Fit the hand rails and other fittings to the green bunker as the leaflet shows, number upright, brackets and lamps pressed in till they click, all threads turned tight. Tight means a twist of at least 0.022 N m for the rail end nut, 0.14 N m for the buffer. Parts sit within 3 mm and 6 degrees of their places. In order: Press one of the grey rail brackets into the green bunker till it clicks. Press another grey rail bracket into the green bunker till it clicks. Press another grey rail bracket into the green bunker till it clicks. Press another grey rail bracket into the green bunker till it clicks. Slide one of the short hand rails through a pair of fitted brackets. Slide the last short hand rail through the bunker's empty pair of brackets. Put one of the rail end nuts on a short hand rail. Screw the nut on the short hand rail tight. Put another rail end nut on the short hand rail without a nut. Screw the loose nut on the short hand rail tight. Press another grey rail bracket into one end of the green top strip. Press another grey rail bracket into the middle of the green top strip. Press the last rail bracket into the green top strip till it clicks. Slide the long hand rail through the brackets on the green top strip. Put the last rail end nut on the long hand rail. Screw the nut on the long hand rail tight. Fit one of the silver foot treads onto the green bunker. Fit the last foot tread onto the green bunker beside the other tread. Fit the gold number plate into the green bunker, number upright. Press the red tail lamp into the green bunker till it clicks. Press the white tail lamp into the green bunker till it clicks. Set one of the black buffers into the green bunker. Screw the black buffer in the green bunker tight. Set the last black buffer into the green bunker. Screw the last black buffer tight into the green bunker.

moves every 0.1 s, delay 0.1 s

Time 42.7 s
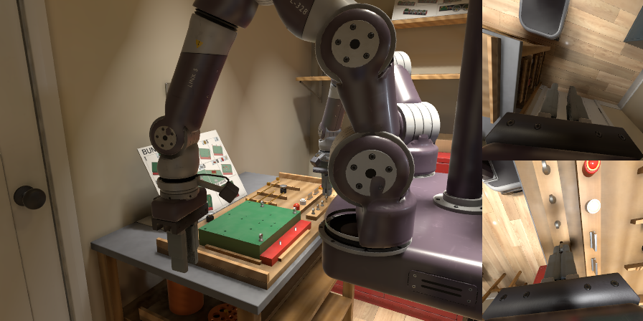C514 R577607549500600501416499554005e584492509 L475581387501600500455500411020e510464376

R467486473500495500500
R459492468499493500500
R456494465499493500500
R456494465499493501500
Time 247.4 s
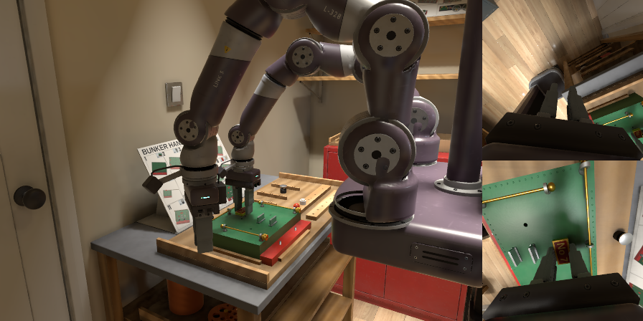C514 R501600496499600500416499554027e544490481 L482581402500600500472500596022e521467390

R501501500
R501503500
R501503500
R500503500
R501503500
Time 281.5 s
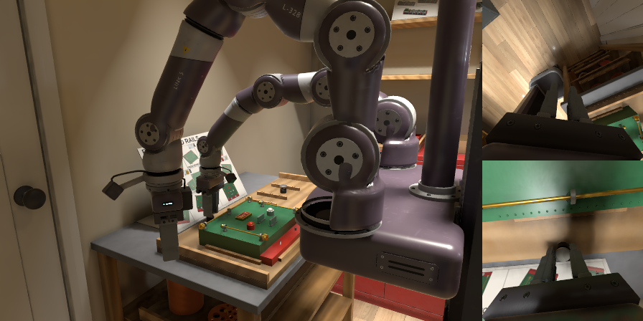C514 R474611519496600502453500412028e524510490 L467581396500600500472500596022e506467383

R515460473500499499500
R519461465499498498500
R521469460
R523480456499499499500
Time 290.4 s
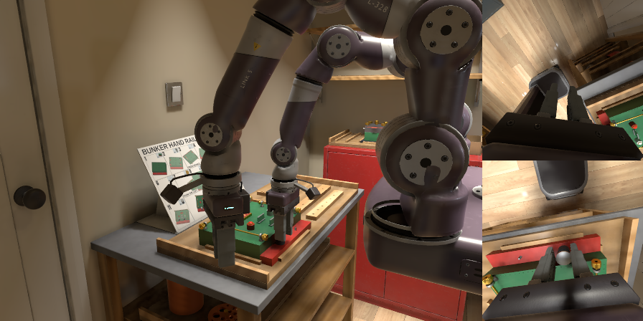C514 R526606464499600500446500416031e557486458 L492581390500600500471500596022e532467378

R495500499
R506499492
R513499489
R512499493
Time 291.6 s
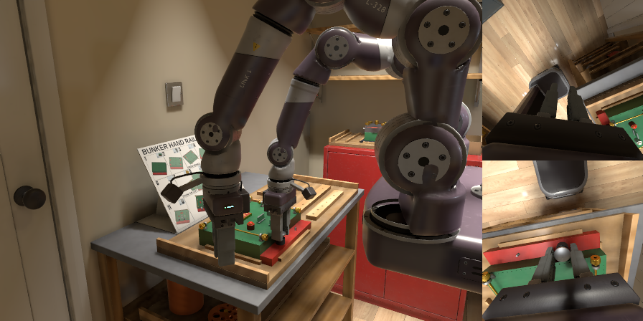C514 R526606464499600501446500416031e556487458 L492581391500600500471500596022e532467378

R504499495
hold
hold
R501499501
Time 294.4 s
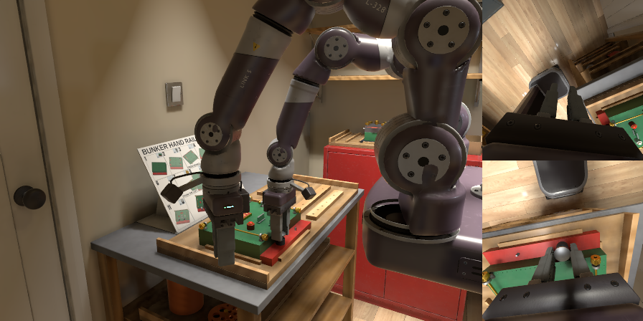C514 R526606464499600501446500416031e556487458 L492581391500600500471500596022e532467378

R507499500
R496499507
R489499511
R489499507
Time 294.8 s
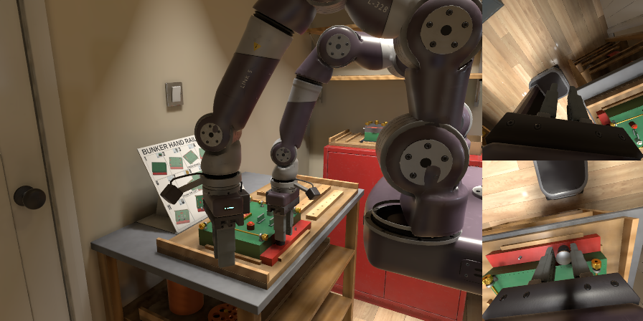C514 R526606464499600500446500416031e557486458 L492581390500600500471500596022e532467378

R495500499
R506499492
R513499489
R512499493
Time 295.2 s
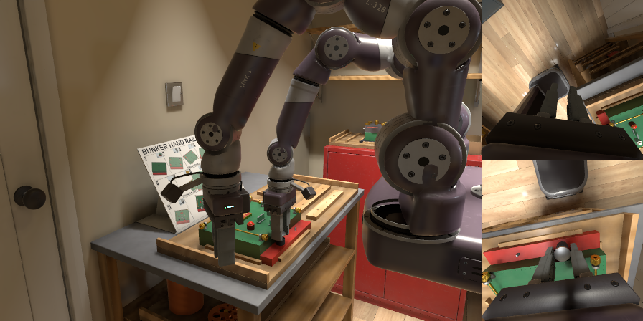C514 R526606464499600501446500416031e556487458 L492581391500600500471500596022e532467378

R507499500
R497499507
R489500511
R489500507
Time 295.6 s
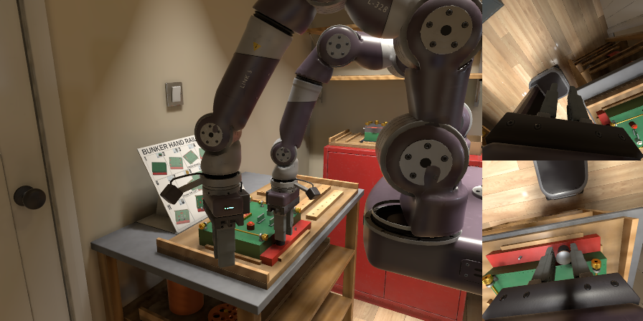C514 R527606464499600501446500416031e557486458 L492581390500600500471500596022e532467378

R496500499
R506499492
R513499489
R512499493
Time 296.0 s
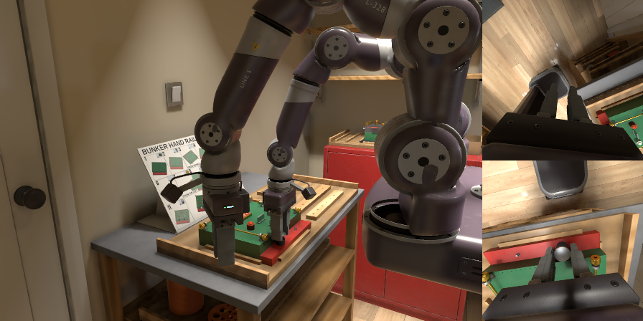C514 R526606464499600501446500416031e556487458 L492581391500600500471500596022e532467378

R507499500
R497499507
R489500511
R489500507
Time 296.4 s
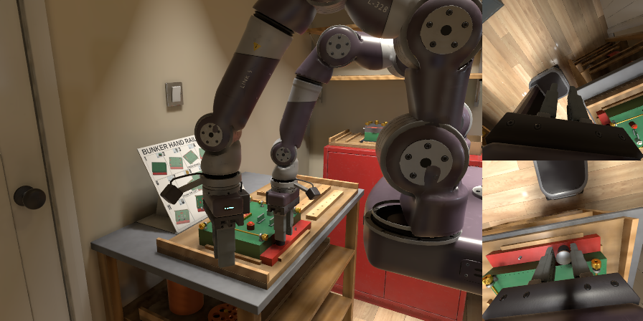C514 R527606464499600501446500416031e557486458 L492581390500600500471500596022e532467378

R496499499
R506499492
R513499489
R511499490
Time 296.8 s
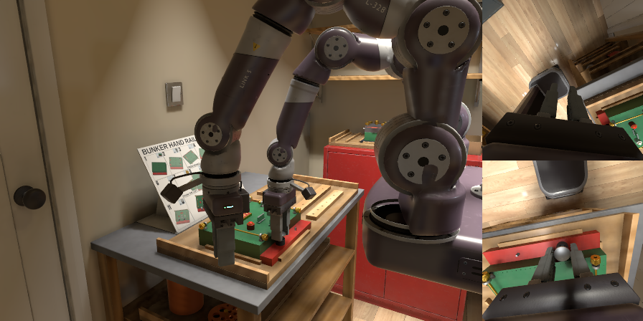C514 R525606465499600500446500416031e556487458 L492581391500600500471500596022e532467378

hold
hold
hold
R501499501
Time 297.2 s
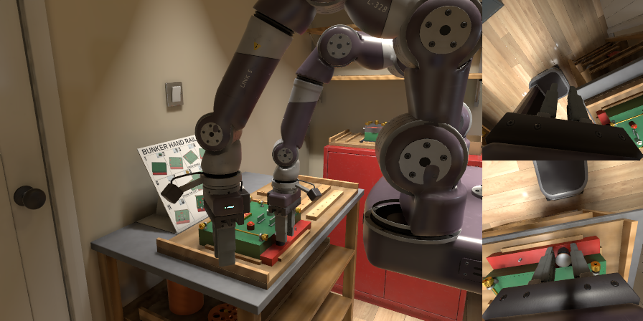C514 R528606463499600501446500416031e557486457 L492581390500600500471500596022e532467378

R502499504
R496499508
R489499510
R489499506
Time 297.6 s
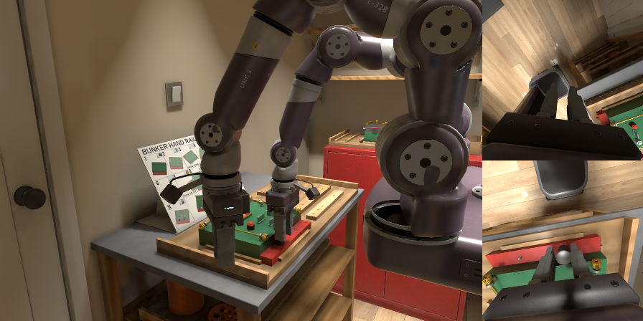C514 R526606464499600500446500416031e557486458 L492581390500600500471500596022e532467378

R495499499
R506499492
R513499489
R513499493
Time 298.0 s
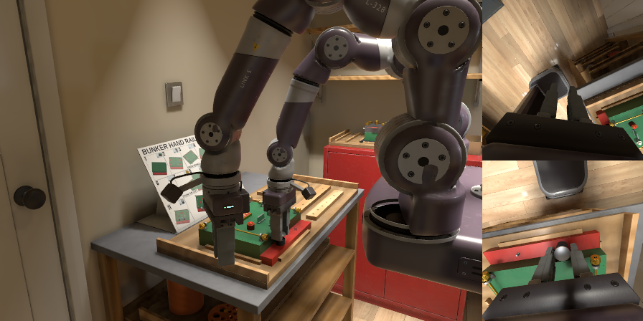C514 R525606465499600501446500416031e556487458 L492581391500600500471500596022e532467378

R507499500
R497499507
R489500511
R489500507
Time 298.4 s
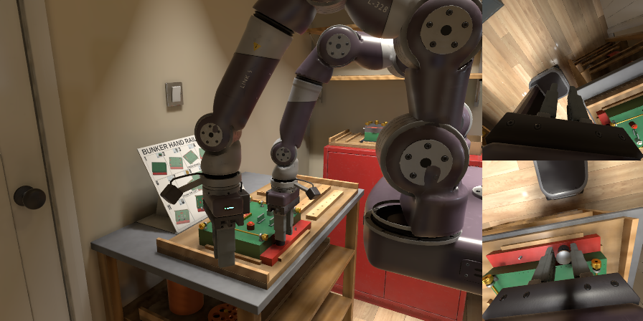C514 R526606464499600500446500416031e557486458 L492581390500600500471500596022e532467378

R495500499
R506499492
R513499489
R512499493
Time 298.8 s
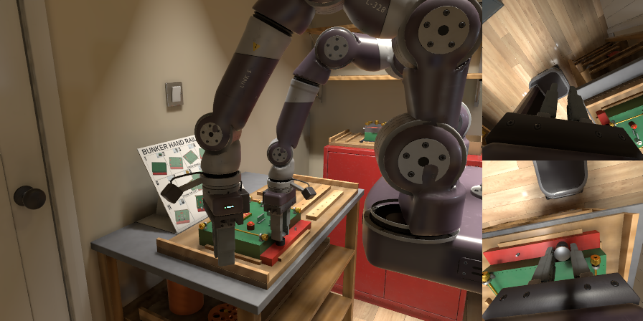C514 R526606464499600501446500416031e556487458 L492581391500600500471500596022e532467378

R507499500
R497499507
R489500511
R489500507
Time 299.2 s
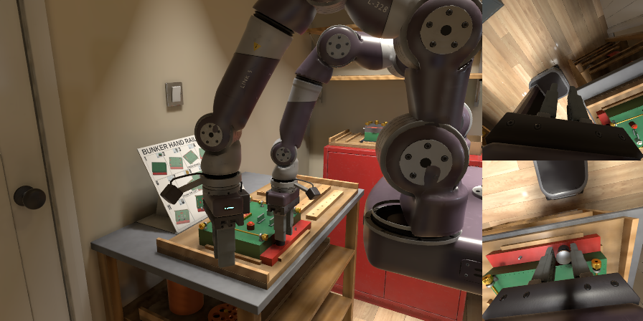C514 R526606464499600500446500416031e557486458 L492581390500600500471500596022e532467378

R496499499
R506499492
R513499488
R511499490
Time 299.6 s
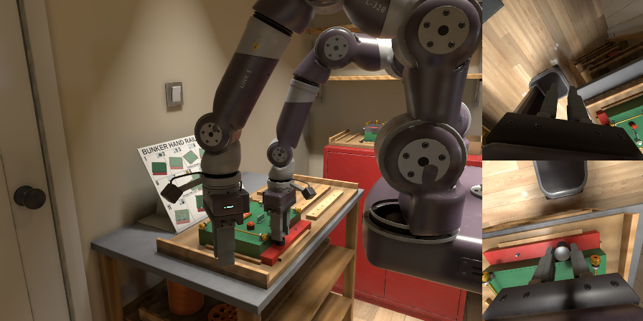C514 R526606464499600501446500416031e556487458 L492581391500600500471500596022e532467378

hold
hold
hold
R501499501
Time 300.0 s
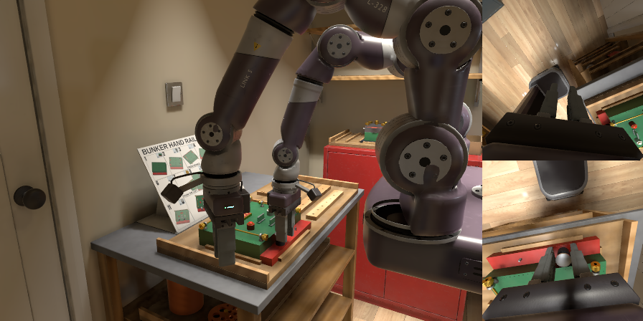C514 R528606463499600501446500416031e557486457 L492581390500600500471500596022e532467378

R502499504
R496499508
R489499510
R489499506
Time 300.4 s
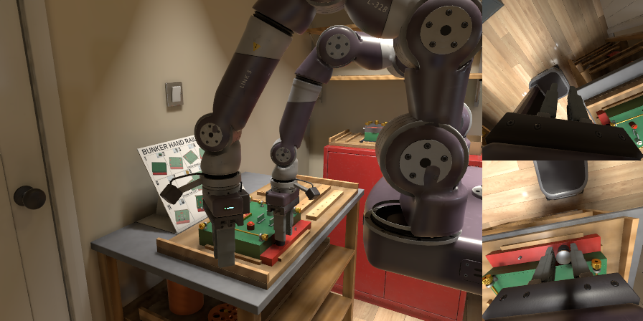C514 R527606464499600500446500416031e557486458 L492581390500600500471500596022e532467378

R495499499
R506499492
R513499489
R513499493
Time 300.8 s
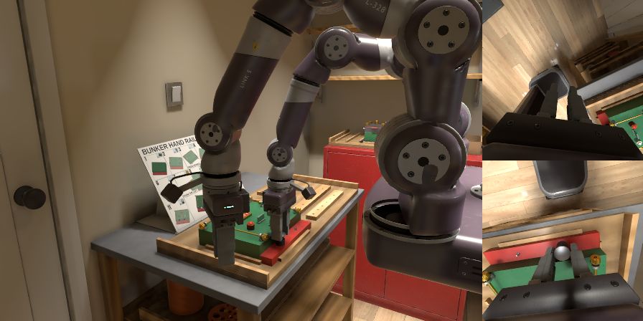C514 R525606464499600501446500416031e556487458 L492581391500600500471500596022e532467378

R507499500
R497499507
R489500511
R489500507
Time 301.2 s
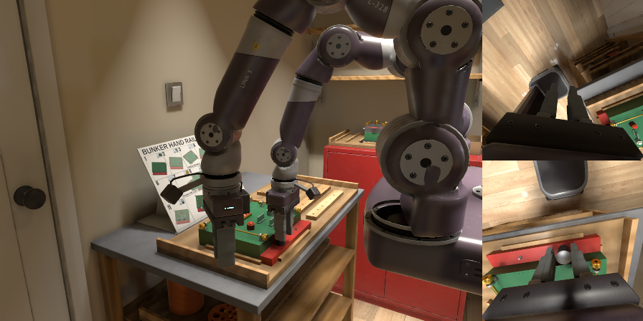C514 R527606464499600500446500416031e557486458 L492581390500600500471500596022e532467378

R495500499
R506499492
R513499489
R512499493
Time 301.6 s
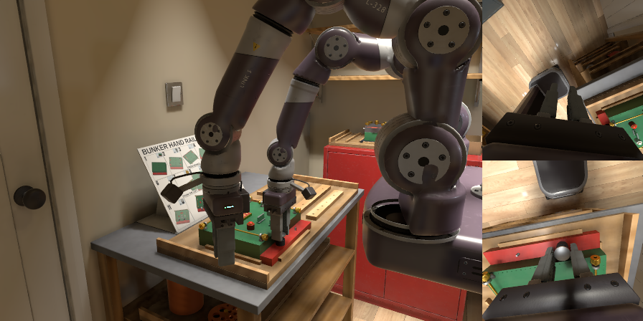C514 R526606464499600501446500416031e556487458 L492581391500600500471500596022e532467378

R507499500
R497499507
R489500511
R489500507
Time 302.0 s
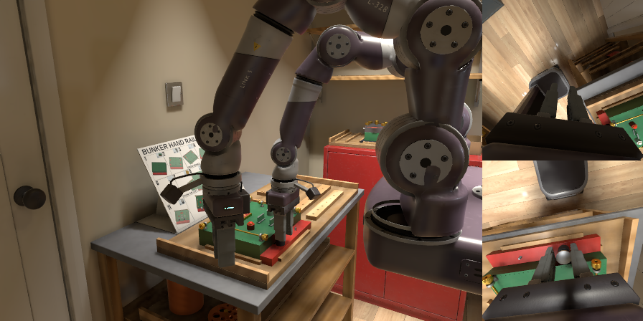C514 R526606464499600500446500416031e557486458 L492581390500600500471500596022e532467378

R495500499
R506499492
R513499489
R513499493
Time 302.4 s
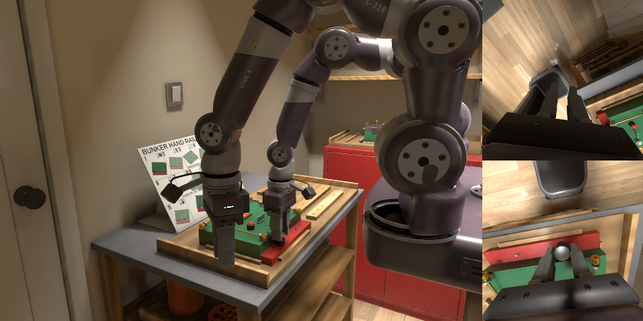C514 R525606464499600501446500416031e556487458 L492581391500600500471500596022e532467378

R508499500
R497499507
R489499511
R488499508
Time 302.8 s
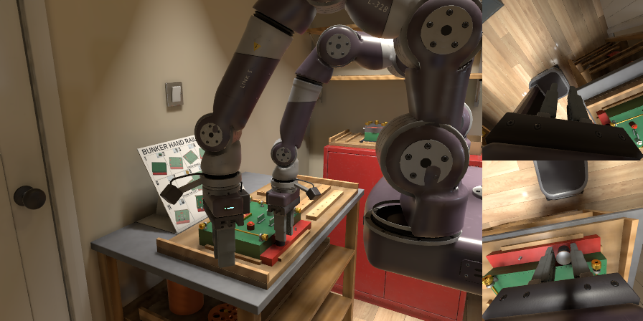C514 R527606464499600500446500416031e557486458 L492581390500600500471500596022e532467378

R494500500
R505500492
R513499489
R514499492
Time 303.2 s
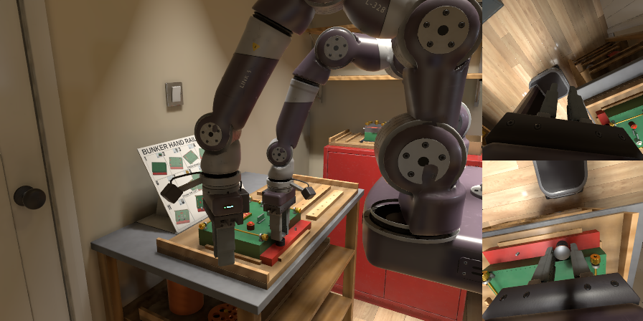C514 R524606465499600501446500416031e556487458 L492581391500600500471500596022e532467378

R508499500
R497500508
R489500511
R488500508
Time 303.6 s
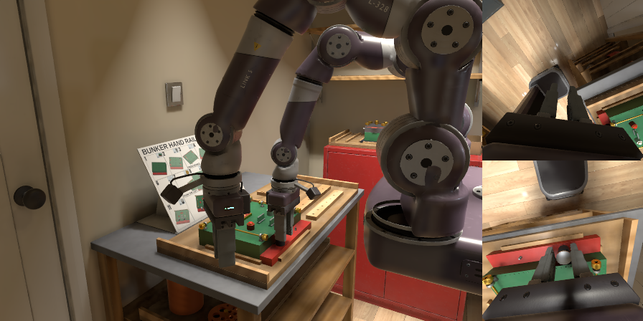C514 R526606464499600500446500416031e557486458 L492581390500600500471500596022e532467378

R494500500
R505499492
R513499489500499500500
R509499494500492500500
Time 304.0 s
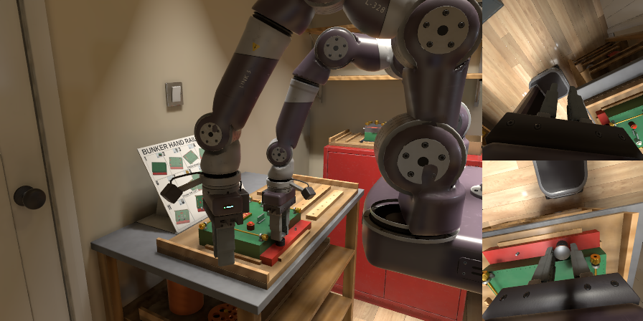C514 R525606464499600501446500416031e556487458 L492581391500600500471500596022e532467378

R501499502500486500500
R498499504500490500500
hold
hold
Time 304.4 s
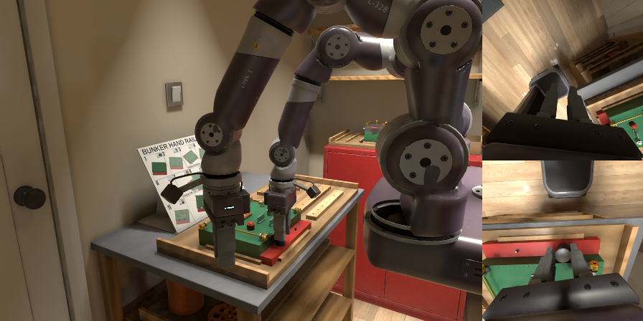C514 R526606464499600501458500409030e557487458 L492581390500600500471500596022e532467378

R501499500500500500469
hold
hold
hold
R501499500499501501500
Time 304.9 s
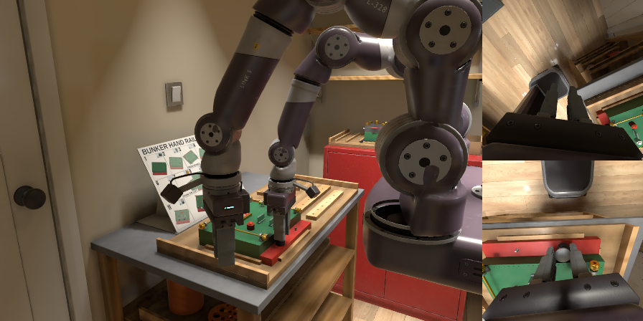C514 R526606464499600501458500409028e557487458 L492581390500600500471500596022e532467378

R501499500499508501500
R501499500500515500500
R501499500500519500500
R501499500500518500500
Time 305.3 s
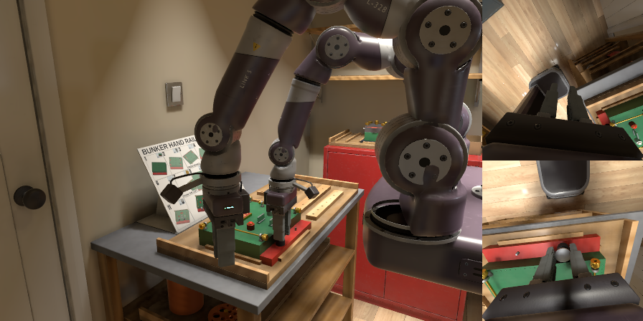C514 R526606464499600500449500414029e557487458 L492581390500600500471500596022e532467378

R501499500500512500500
hold
hold
hold
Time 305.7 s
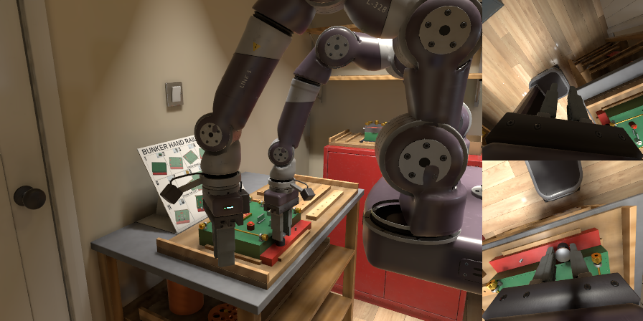C514 R525606464499600500435500424029e556487458 L492581390500600500471500596022e532467378

hold
hold
R502499500
hold
hold
R502499501500501500510
R502499501500501500509
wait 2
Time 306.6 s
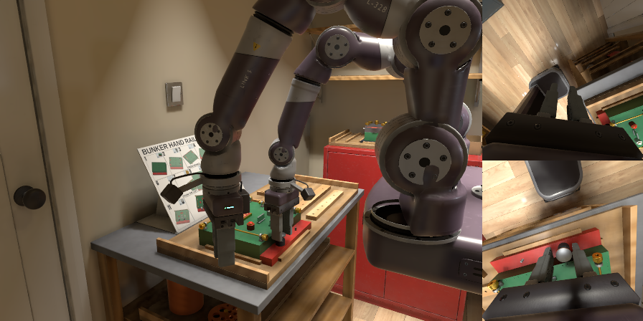C514 R526606464499600500435500424038e557487458 L492581390500600500471500596022e532467378

R501495500
R501486500
R504480511500502500506
R507478530500503500500
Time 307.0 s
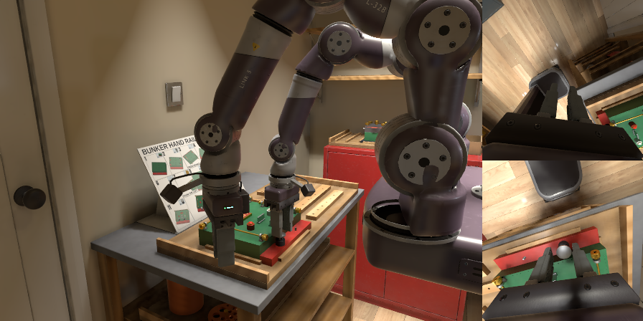C514 R526604464499600500435500424038e558485458 L492581390500600500471500596022e532467378

R511483544500503500500
R512490552500504500500
R512495554500504500500
R512497554501504500500
